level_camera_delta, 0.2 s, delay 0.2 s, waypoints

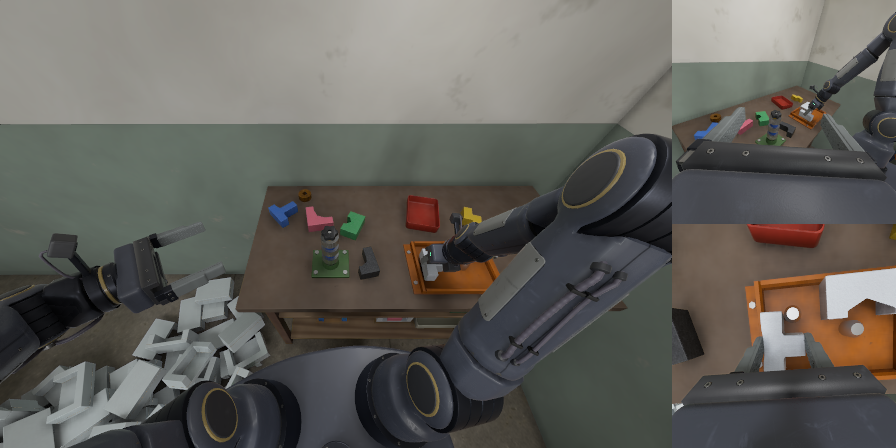R 303 637 375, -2 94 34, 100 2 0, 57. L -230 352 235, 80 13 59, 60 -10 -79, 110. Camera 700, 0 77 63, 100 0 0

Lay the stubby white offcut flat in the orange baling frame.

R500514502500499500499 L500500500
